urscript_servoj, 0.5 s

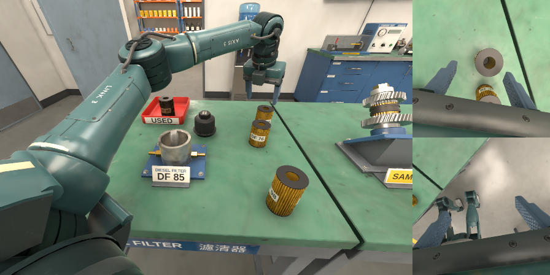R joints -15 135 41 95 -45 101 -148, 377 -298 251, 0 0 -100, 0 -100 0, 110. L joints 109 24 -97 59 -84 84 -149, 644 180 127, 32 -4 -95, -6 -100 2, 79. Torso joints 246. Base. Head 34 36. Camera 102 48 339, 67 45 -59, 55 -83 0
servoj([-0.2575, 2.3505, 0.7106, 1.6605, -0.7779, 1.7657, -2.5809]) # right
rq_move(0) # right
servoj([1.9109, 0.4274, -1.6888, 1.0266, -1.4656, 1.4616, -2.5954]) # left
rq_move(71) # left
set_torso([0.246])
set_base([0.000, 0.000, 0.0000])
set_head([0.5868, 0.6298])

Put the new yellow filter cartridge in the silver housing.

servoj([1.9045, 0.3905, -1.6853, 1.0032, -1.4782, 1.4417, -2.6304]) # left
set_base([0.000, 0.000, 0.0001])
set_head([0.5841, 0.6292])
